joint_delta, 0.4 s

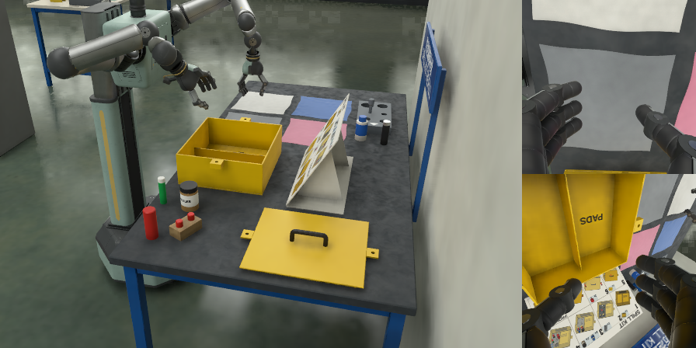R joints 41 101 -18 114 -68 38 36, 457 -393 302, 38 53 -76, -10 84 54, 59, tips 0 -39 145, 23 37 146, 0 37 146, -23 37 146. L joints 118 27 -117 107 -70 20 -15, 506 129 135, 1 1 -100, 100 -5 0, 59, tips 0 39 145, 23 -37 146, 0 -37 146, -23 -37 146. Torso joints 666. Base. Camera 969 -1943 912, -17 85 -49, 98 21 1

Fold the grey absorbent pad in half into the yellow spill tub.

R630335377478498503456501t500500500i500501500m500501500r500501500 L499500499501501498500501t500500500i500500500m500500500r500500500 T501
